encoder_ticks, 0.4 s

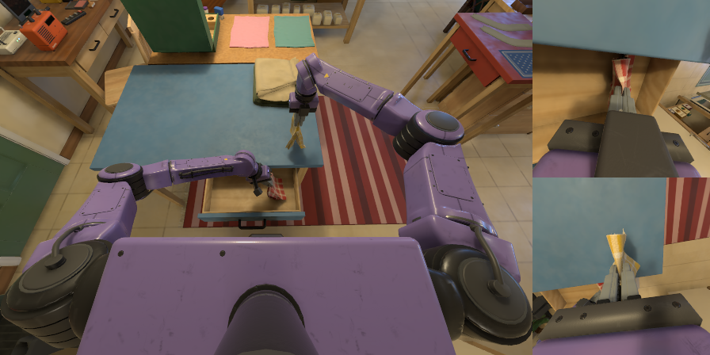R joints 82 25 90 69 53 102 12, 600 -129 928, 0 0 -100, 2 -100 0, 9. L joints 55 31 86 96 -98 -55 81, 408 -14 752, 0 -45 -89, 1 -89 45, 3. Torso joints 794. Base. Head 0 66. Camera 110 0 1486, 41 0 -91, 0 -100 0
2984,2332,3072,2837,2651,3206,2180,9,2673,2399,3021,3138,931,1424,2974,3,794,0,0,2048,2047,2800

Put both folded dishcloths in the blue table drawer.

2984,2332,3072,2837,2651,3206,2180,4,2625,2457,3036,3127,966,1541,2817,0,794,0,0,2048,2047,2799
